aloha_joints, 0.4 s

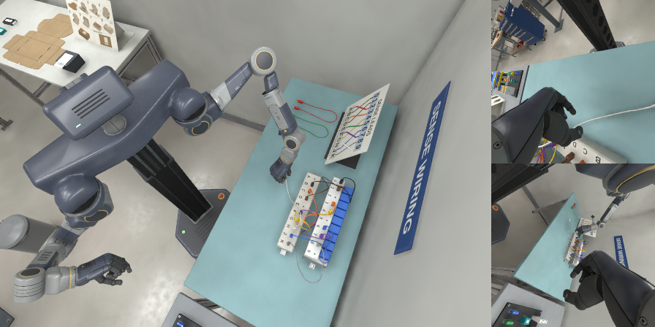R joints 106 57 -51 122 120 -106 -89, 281 -302 348, 56 10 -82, -18 98 0, 14, tips 15 26 124, 15 68 125, 6 43 74, -10 40 66, -22 39 59. L joints 76 101 -132 95 -46 47 49, 357 374 114, 30 15 -94, 36 89 26, 14, tips 15 -26 124, 15 -67 125, 7 -43 74, -10 -40 66, -21 -39 60. Torso joints 736. Base. Camera 664 17 1222, -39 23 -89, 69 71 -12
[1.326, 1.766, -2.310, 1.658, -0.795, 0.814, 0.861, 0.14, 0.015, -0.026, 0.124, 0.015, -0.067, 0.125, 0.007, -0.043, 0.074, -0.010, -0.040, 0.066, -0.021, -0.039, 0.060, 1.854, 0.987, -0.884, 2.131, 2.097, -1.859, -1.559, 0.15, 0.015, 0.026, 0.124, 0.015, 0.068, 0.125, 0.006, 0.043, 0.074, -0.010, 0.040, 0.066, -0.022, 0.039, 0.059, 0.736, 0.000, 0.000, 0.000]

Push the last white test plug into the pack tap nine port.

[1.285, 1.625, -2.275, 1.446, -1.000, 1.175, 0.923, 0.14, 0.015, -0.026, 0.124, 0.015, -0.067, 0.125, 0.007, -0.043, 0.074, -0.010, -0.041, 0.066, -0.021, -0.039, 0.059, 1.856, 0.982, -0.886, 2.131, 2.093, -1.860, -1.562, 0.15, 0.015, 0.026, 0.124, 0.015, 0.068, 0.125, 0.006, 0.043, 0.074, -0.010, 0.040, 0.066, -0.021, 0.039, 0.059, 0.737, 0.000, 0.000, 0.000]
